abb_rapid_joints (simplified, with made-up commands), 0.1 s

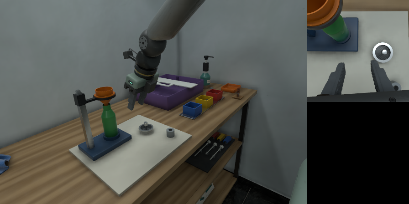R joints -23 24 -17 108 13 26 -8, 604 84 171, 40 4 -92, 10 -100 0, 42. Torso joints 500. Base. Camera 146 463 418, 65 -66 -38, -73 -68 -6
MoveAbsJ [-22.8,24.2,-17.1,107.9,13.3,25.6,-7.8], v10, fine, tool0;
g_MoveTo 42.1;
Set_torso [499.9];
Set_base [0.0,0.0,0.0];

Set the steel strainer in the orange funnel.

MoveAbsJ [-16.7,26.2,-14.3,110.5,16.3,20.4,-12.2], v300, fine, tool0;
g_MoveTo 38.6;
